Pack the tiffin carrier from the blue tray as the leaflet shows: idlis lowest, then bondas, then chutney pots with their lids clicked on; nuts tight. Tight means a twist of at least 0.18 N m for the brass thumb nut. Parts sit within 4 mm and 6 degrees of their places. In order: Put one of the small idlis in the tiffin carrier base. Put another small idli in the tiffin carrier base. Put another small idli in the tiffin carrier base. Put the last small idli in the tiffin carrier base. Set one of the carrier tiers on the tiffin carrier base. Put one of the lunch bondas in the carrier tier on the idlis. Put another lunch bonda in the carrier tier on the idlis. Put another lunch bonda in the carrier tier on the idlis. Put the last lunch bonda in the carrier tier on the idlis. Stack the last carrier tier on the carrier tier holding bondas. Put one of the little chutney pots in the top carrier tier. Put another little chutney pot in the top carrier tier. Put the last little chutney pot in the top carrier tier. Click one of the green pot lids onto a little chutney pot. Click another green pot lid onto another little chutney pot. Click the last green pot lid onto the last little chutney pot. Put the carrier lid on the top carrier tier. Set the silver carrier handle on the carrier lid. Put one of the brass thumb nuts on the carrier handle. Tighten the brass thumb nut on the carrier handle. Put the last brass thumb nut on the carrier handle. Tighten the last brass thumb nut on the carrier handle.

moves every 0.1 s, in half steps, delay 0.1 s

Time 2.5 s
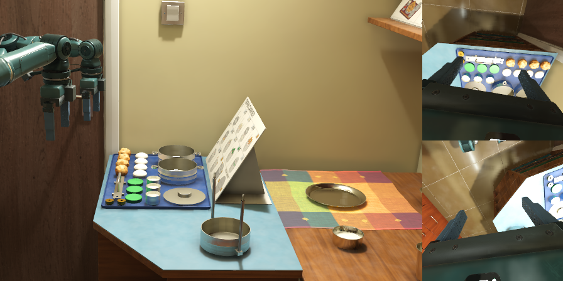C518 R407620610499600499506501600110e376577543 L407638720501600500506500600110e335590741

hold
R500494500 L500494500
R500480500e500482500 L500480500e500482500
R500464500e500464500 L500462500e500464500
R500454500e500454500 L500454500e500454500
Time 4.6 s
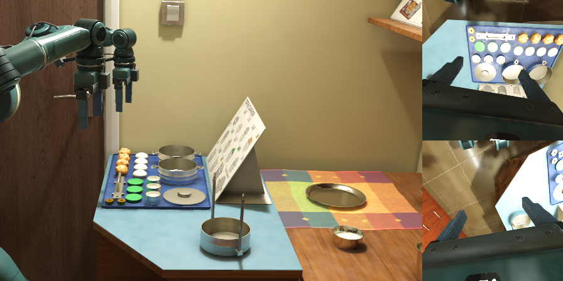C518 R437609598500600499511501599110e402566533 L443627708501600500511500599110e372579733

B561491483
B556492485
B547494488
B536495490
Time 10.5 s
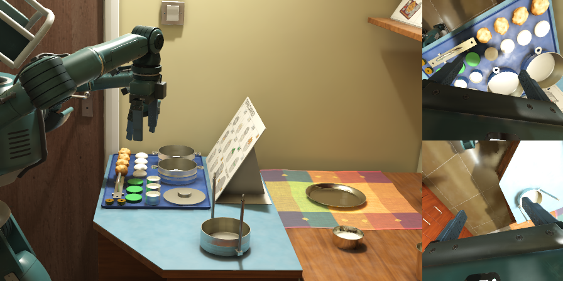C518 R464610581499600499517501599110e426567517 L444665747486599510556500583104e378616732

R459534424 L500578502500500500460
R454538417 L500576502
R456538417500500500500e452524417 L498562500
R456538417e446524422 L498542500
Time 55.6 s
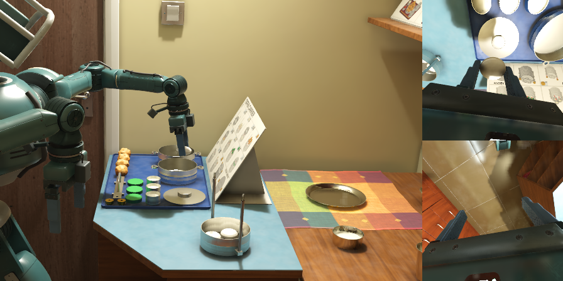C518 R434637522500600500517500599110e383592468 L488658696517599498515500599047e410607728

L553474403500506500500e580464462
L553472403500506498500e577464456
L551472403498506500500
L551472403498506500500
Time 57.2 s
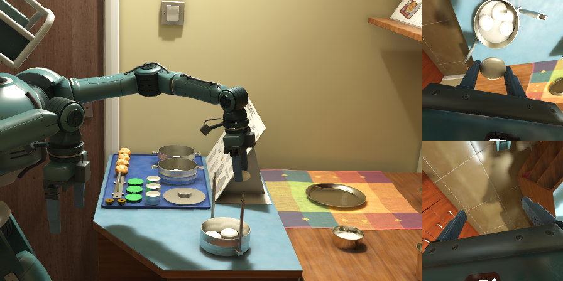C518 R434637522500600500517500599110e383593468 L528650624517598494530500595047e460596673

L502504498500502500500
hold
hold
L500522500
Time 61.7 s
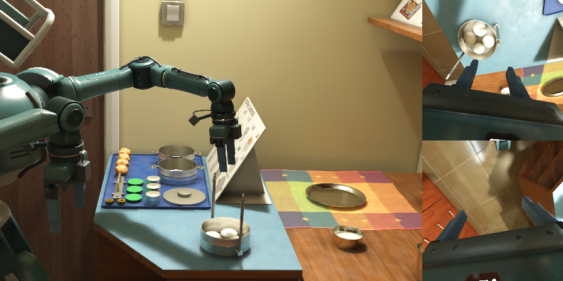C518 R434637522500600500517500599110e383593468 L516649647514599495538499593056e450595696

L448508599502510504500
L449516597502510504500
L449524595503510506500
L449528593503508506500e437514560
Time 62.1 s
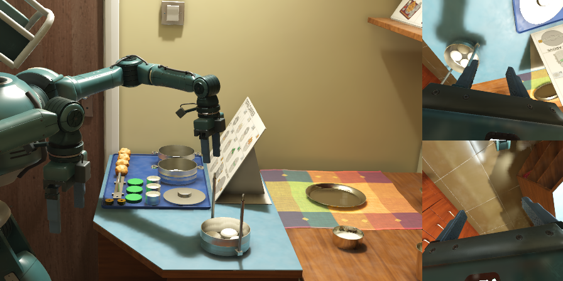C518 R434637522500600500517500599110e383593468 L504652667511599496545499589056e437599712

L451530593503508506500
L451530593502510504500
L449532595505510505500
L451532595505508505500
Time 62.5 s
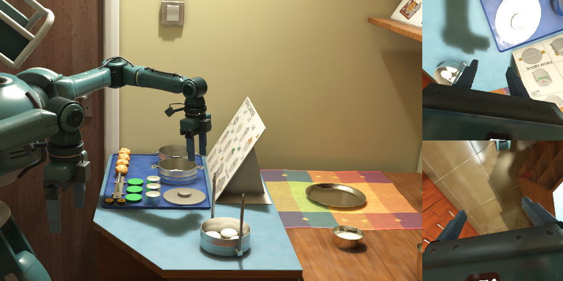C518 R434637522500600500517500599110e383593468 L493658687508600497551499586056e422603723

L451530593502508504500
L451530595502508504500
L451530593502510504500
L451532593503510506500
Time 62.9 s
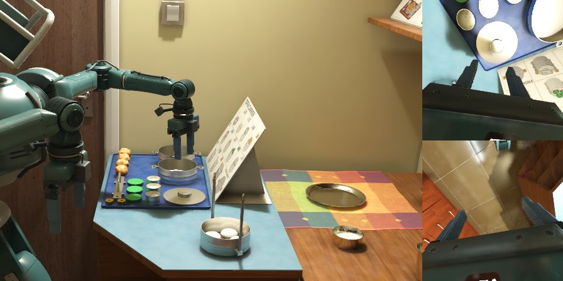C518 R434637522500600500517500599110e383593468 L483665707505600498556498583056e408608729

L449530593503508506500
L451530593502508504500
L454530588502508504500
L461530573500508504500
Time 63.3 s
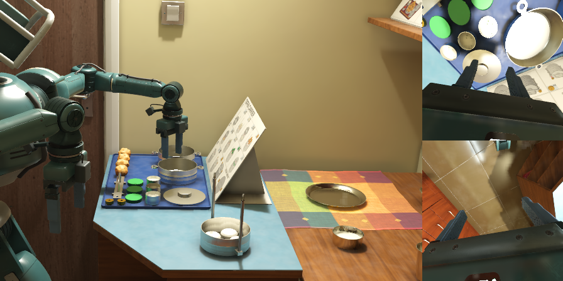C518 R434637522500600500517500599110e383593468 L472672726502600500562499579056e396611732

L471532556500506502500
L480530537e484508500
L490522519e494508501
L497510506502500500500e500504500
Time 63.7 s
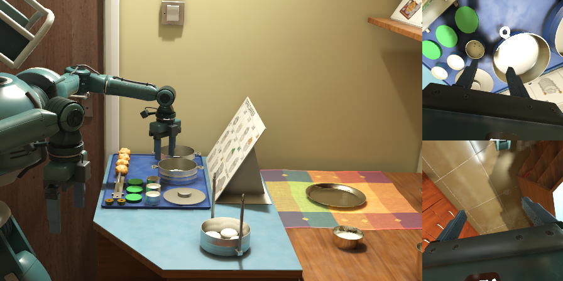C518 R434637522500600500517500599110e383593468 L467678735501600499564500577056e392613732

L498504502e502502500
L500500500
hold
L500504500500500500462
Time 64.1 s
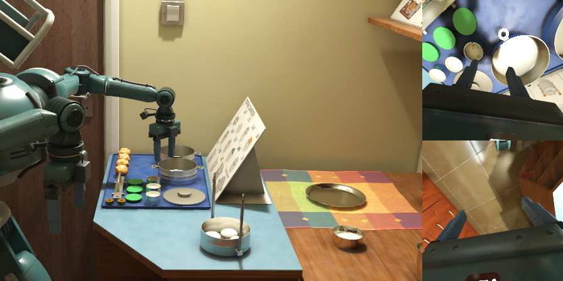C518 R434637522500600500517500599110e383593468 L467678735501600500564499577056e392613732

L500524500
L502548498
L500558498
L500556500
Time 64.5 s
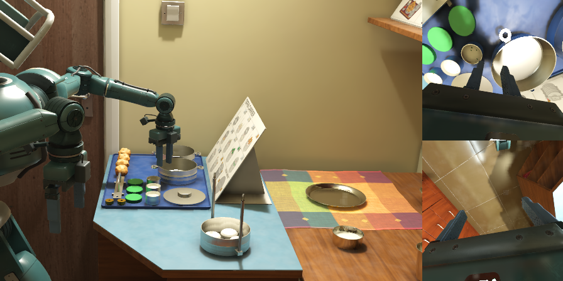C518 R434637522500600500517500599110e383593468 L467686735500600500564500577025e394612732

L500544500
L500530500
L500514500
L500504500
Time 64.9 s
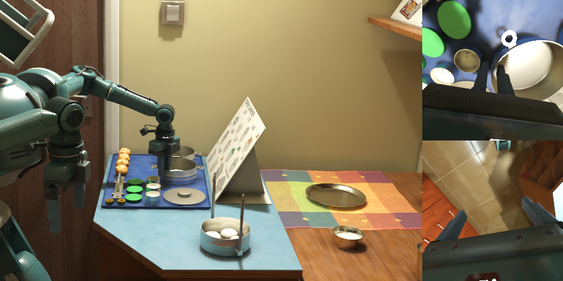C518 R434637522500600500517500599110e383593468 L467693735501600500564499577018e396612732

hold
hold
L500500500500500500482
hold
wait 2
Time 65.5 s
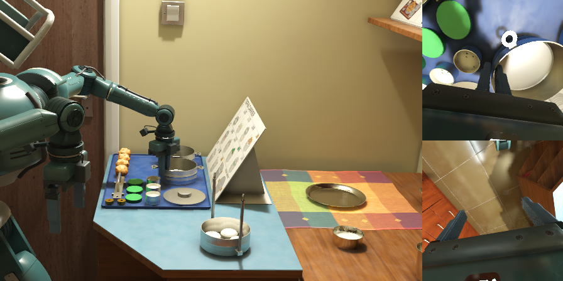C518 R434637522500600500517500599110e383593468 L467693735501600500564499577002e396612732

hold
hold
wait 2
L500476500
L502448500
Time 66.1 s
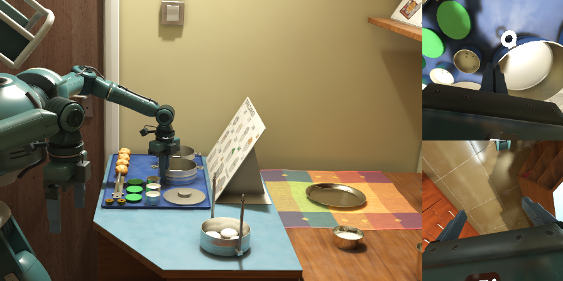C518 R434637522500600500517500599110e383593468 L467692735500600500564500577002e396612732

L503418494500502500500
L506404483500506500500
L515410454500516500500
L523430427500526500500
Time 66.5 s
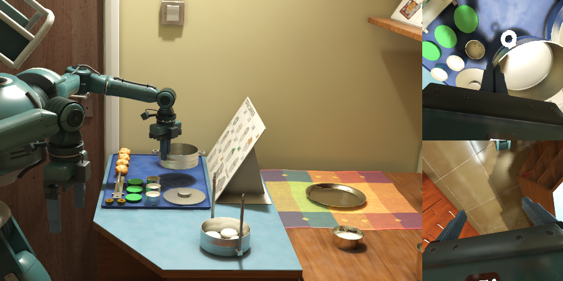C518 R434637522500600500517500599110e383593468 L468674730501600500568500574002e393612732

L531442410500532500500
L533448405500532500500
L533450403500534500500
L533450403500534500500
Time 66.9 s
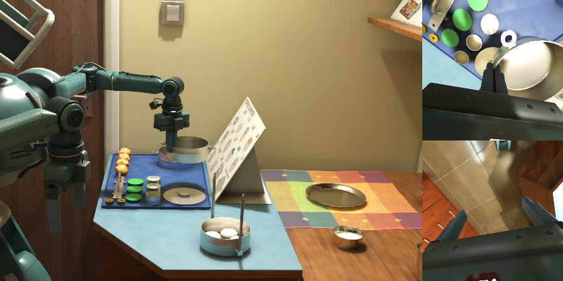C518 R434637522500600500517500599110e383593468 L475662711500600500583500555002e403609730

L533450403500534500500e562478478
L531450406500532500500e563470474
L531450406500532500500e563466472
L531450406500532498500
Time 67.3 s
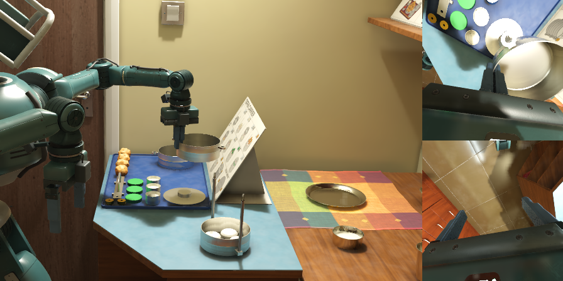C518 R434637522500600500517500599110e383593468 L482652690500600500594500533002e417604726

L533452403500532498500
L533454403500532500500
L532464399500534500500
L534474397498534500500e565472442
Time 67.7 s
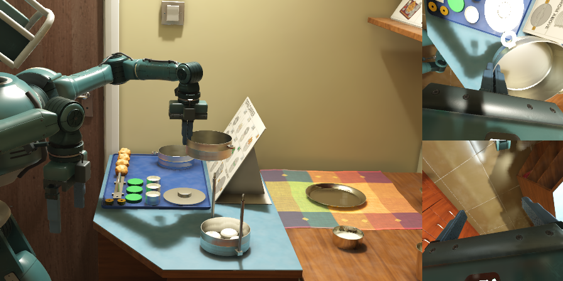C518 R434637522500600500517500599110e383593468 L489642669500600500600500509002e432597716

L536482395498532498500e565470434
L536484395500532498500
L534486395500532498500
L534492399500532498500
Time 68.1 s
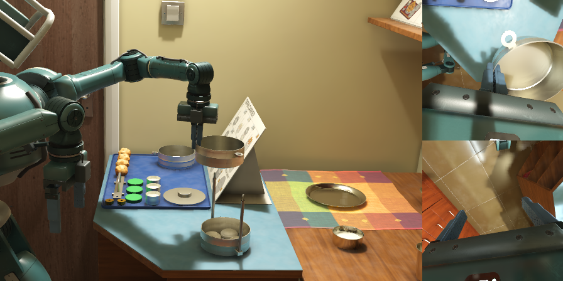C518 R434637522500600500517500599110e383592468 L497639647500600500599500485002e446592701

L530518412500528498500
L522546433500520498500e532510448
L512564464498510498500e517518476
L505566489
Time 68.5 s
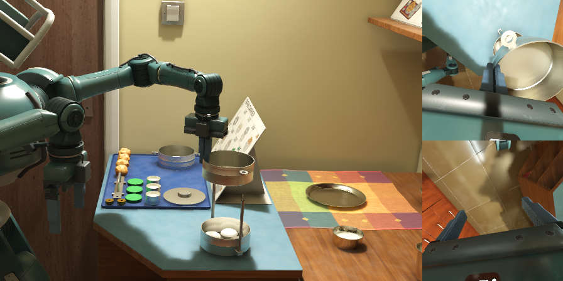C518 R434637522500600500517500599110e383593468 L502647632500600500595500470002e453594689

L500554500
L500534502500500500500
L500514502
hold
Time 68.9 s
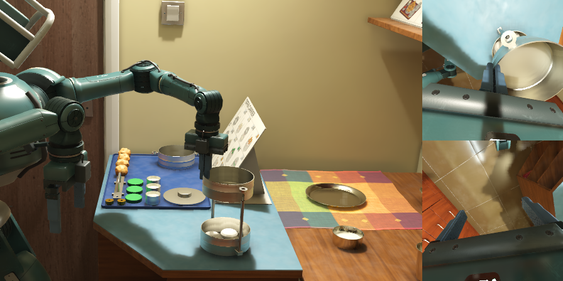C518 R434637522500600500517500599110e383593468 L503655632500600500595500469002e454598690

L500500500
hold
L500502500
L500510500500500498500
L500518500
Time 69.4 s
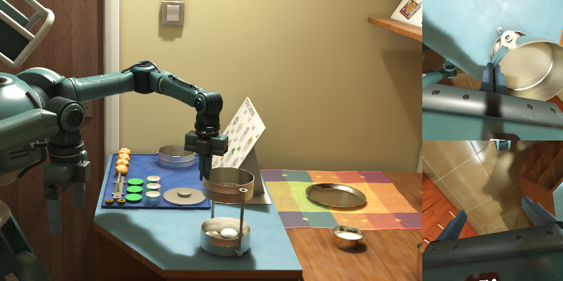C518 R434637522500600500517500599110e383593468 L503656632500600500595500469002e454598690

L500524500
L500524500
L500524500
L500520500
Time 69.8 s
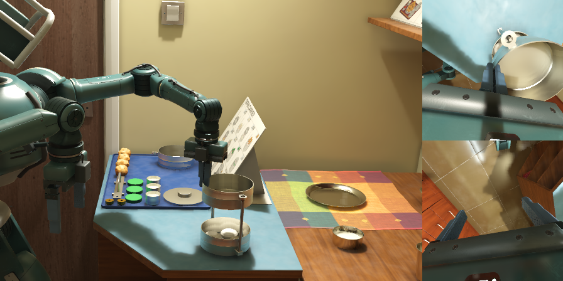C518 R434637522500600500517500599110e383593468 L503661632501600500595499469002e454600690

hold
L500502500
hold
hold
L500522500
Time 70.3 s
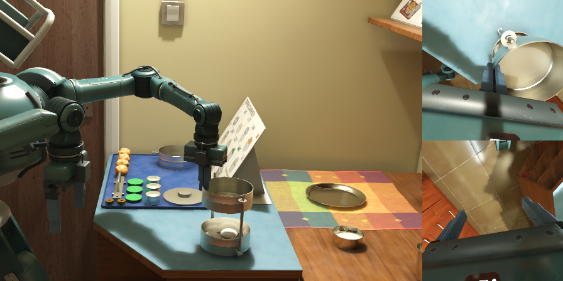C518 R434637522500600500517500599110e383593468 L503663632501600500595499469002e454601690

L500546500
L500564500e505520493
L502566500
L500556500
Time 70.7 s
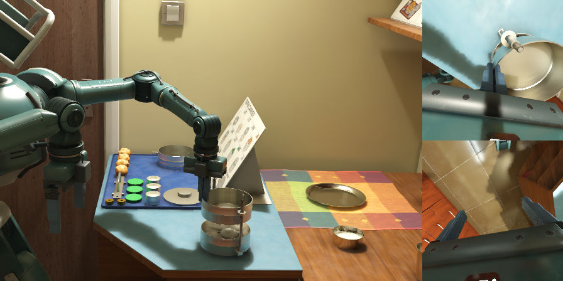C518 R434637522500600500517500599110e383593468 L503675632500600500595500470002e455606689

L500540500
L500526500
L500518500
L500510500
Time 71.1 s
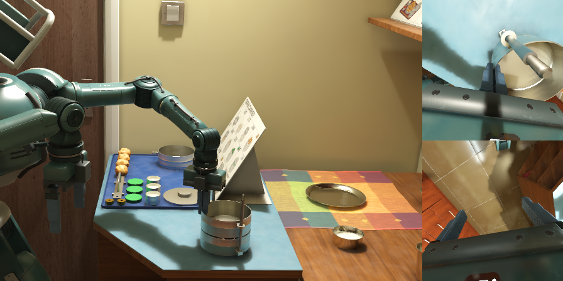C518 R434637522500600500517500599110e383593468 L503682632500600500595499470002e455609688

hold
hold
L500502500502500500512
hold
hold
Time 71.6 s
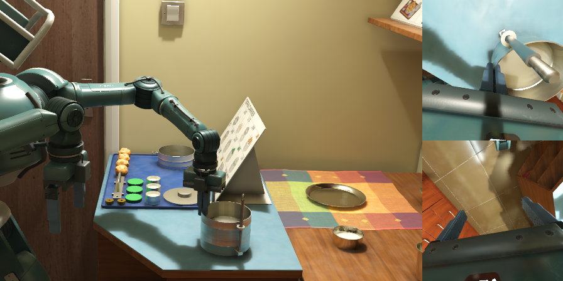C518 R434637522500600500517500599110e383593468 L503682632501600500595499470011e456609688

hold
L500500500
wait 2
L500476502500500500540
L498450504500498500500
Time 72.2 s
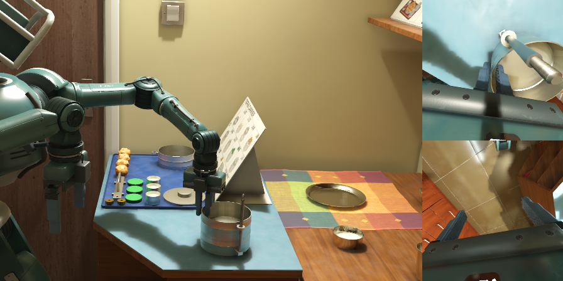C518 R434637522500600500517500599110e383593468 L503682632501600501595500470014e455608688

L493422511500492500500
L490406517500486502500e486452520
L487396524502480504500
L482400532502478504500
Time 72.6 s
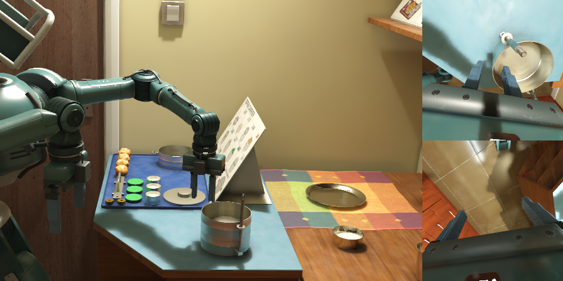C518 R434637522500600500517500599110e383593468 L501664635500600501597500477047e453600692

L470424552502476504500
L459452574502476502500
L450488587504476502500
L447512593504478503500
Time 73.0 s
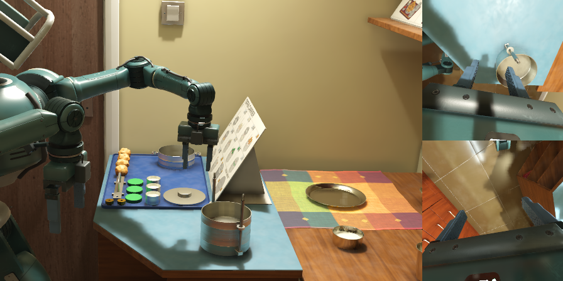C518 R434637522500600500517500599110e383593468 L494650647499600502600501494054e443597705

L447524595502478504500e436516570
L447526595502478504500e430516567
L447526593504478502500
L447526593504480502500
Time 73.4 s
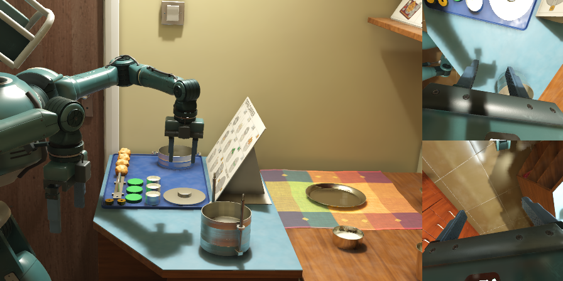C518 R434637522500600500517500599110e383593468 L482655667496600504599503510054e428601719

L449524595504480503500
L447524595504478503500
L447524593504478502500
L447524593504478502500
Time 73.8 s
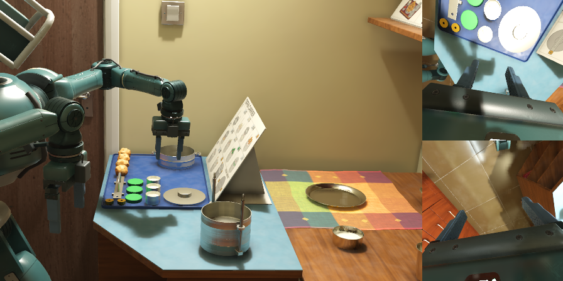C518 R434637522500600500517500599110e383593468 L471660687494600506596504526054e410607728

L447524593504478502500
L447524593504478502500
L447524593504480502500
L447524595504480502500e420524506
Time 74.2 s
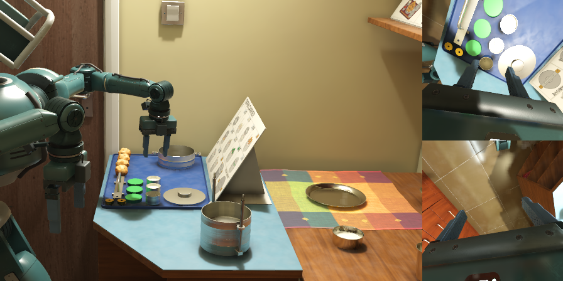C518 R434637522500600500517500599110e383593468 L459666707493599507591504541054e391613732

L447524595504478502500e426524501
L449524593504478502500e433520498
L449524593506478501500e441514495
L447524593506478501500e445514493
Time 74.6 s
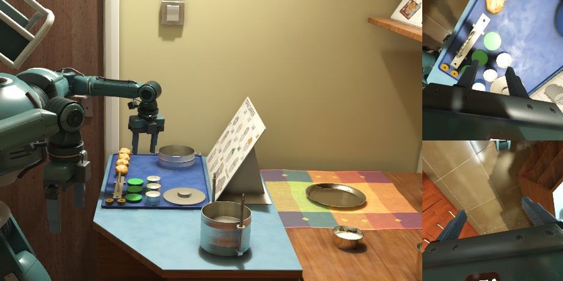C518 R434637522500600500517500599110e383593468 L447671727490599508583503555054e376617731

L447524595506478499500e446510490
L447526593504480500500e457508491
L449524591504480502500e465506492
L450522589506480501500
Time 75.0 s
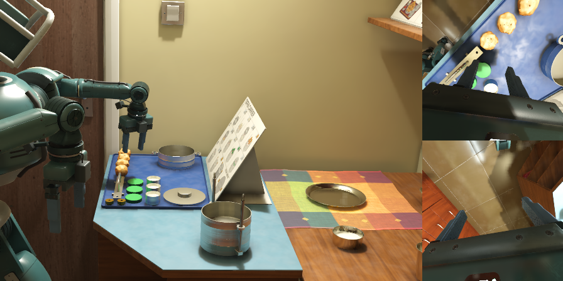C518 R434637522500600500517500599110e383593468 L435676747489599510573502568054e367619729

L459524574506482499500
L467528558504486500500
L480526537
L490522519502496500500
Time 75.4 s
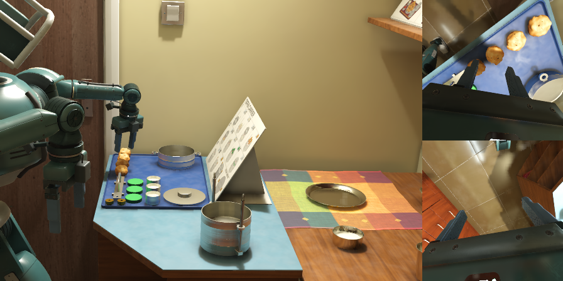C518 R434637522500600500517500599110e383593468 L427682761487599511565500576054e364619729

L497512506
L500504502
hold
hold
L500524498
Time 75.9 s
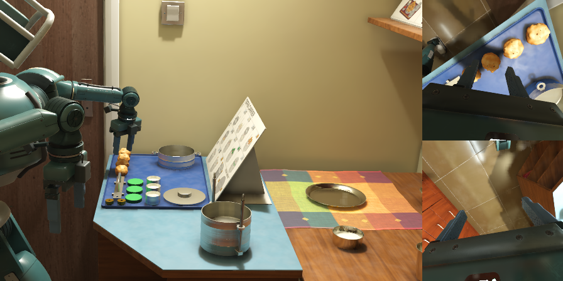C518 R434637522500600500517500599110e383593468 L426684763487599512564499577054e364619729

L500548498e508510501
L500560500e510514501
L500556500e510510501
L500544500500500500500e510508501
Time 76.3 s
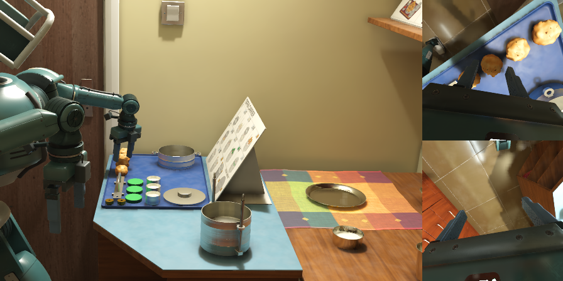C518 R434637522500600500517500599110e383593468 L426694763487598511564500577054e366621729

L500528500e508504501
L500514500
hold
hold
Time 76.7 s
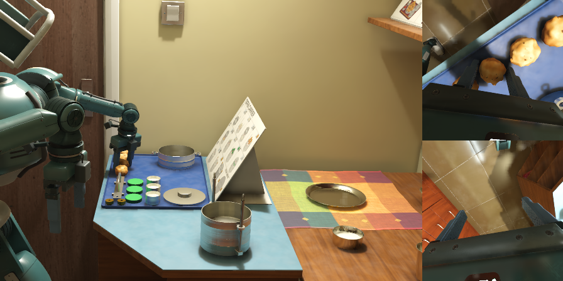C518 R434637522500600500517500599110e383592468 L426699763487598511564500577054e367622729

hold
L500500500500500500497
L500500500500500500496
hold
L500500502500500500497
